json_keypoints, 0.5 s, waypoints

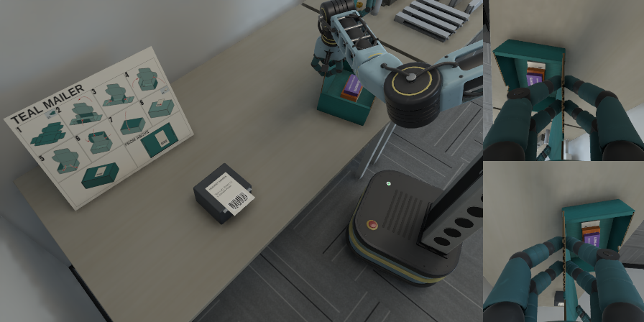R 510 -174 955, 1 30 -95, -100 9 2, 0, tips 19 -6 130, 19 7 131, -19 7 130, -19 -6 130. L 493 124 954, 4 -30 -95, 98 20 -2, 0, tips 19 6 130, 19 -7 130, -19 -6 130, -19 6 130. Base. Camera 295 946 1619, 30 -50 -81, -86 -51 -1
{"right": {"points": [508.4, -210.5, 1069.7, 519.5, -174.9, 955.2, 499.6, -173.1, 955.6], "thumb": [18.8, -5.7, 130.1], "index": [18.6, 6.8, 130.6], "middle": [-18.6, 6.8, 130.4], "ring": [-18.6, -5.8, 130.1]}, "left": {"points": [487.7, 159.9, 1068.3, 502.8, 125.7, 953.8, 483.2, 121.8, 954.1], "thumb": [18.9, 5.9, 130.1], "index": [18.6, -6.7, 130.5], "middle": [-18.6, -6.3, 130.5], "ring": [-18.6, 6.4, 129.9]}, "base": [0.0, 0.0, 0.000]}

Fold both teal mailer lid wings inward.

{"right": {"points": [478.9, -200.7, 1070.0, 503.6, -173.6, 955.3, 486.1, -163.9, 955.5], "thumb": [18.7, 14.4, 118.2], "index": [18.6, -24.1, 108.4], "middle": [-18.6, -23.2, 109.5], "ring": [-18.6, 23.4, 109.7]}, "left": {"points": [460.9, 149.0, 1068.4, 488.1, 124.2, 953.8, 471.6, 112.6, 954.1], "thumb": [18.8, -15.0, 116.9], "index": [18.6, 24.7, 108.8], "middle": [-18.6, 24.5, 109.6], "ring": [-18.6, -23.2, 109.5]}, "base": [0.0, -0.2, 0.000]}
